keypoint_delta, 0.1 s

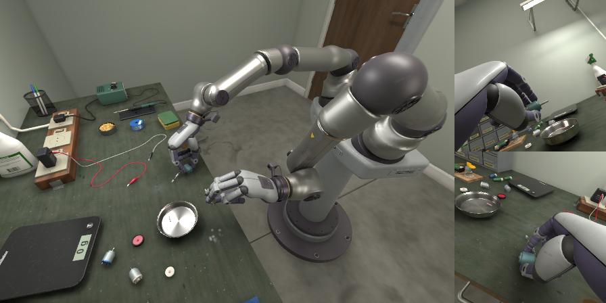R -137 506 467, 12 94 -32, -87 -6 -49, 1, tips 16 34 137, 24 68 138, 6 35 94, -11 29 84. L -35 424 290, -88 45 -16, 41 89 21, 15, tips 17 -36 137, 24 -67 137, 5 -67 137, -11 -28 70. Camera 524, 0 68 73, 100 0 0

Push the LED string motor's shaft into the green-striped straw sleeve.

R500501500496499498504500502t502518494i498480492m500498495r500499495 L500500500494487497506513503t502482494i500508497m500508497r500500501
